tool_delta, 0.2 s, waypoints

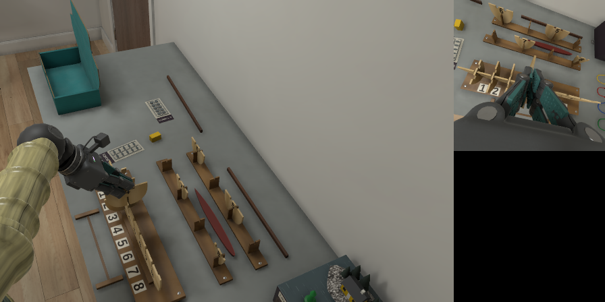R -191 775 665, 55 79 27, 45 0 -90, 3. Camera 948, 5 69 72, 100 -8 0

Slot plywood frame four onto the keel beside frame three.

R493500508500500500497
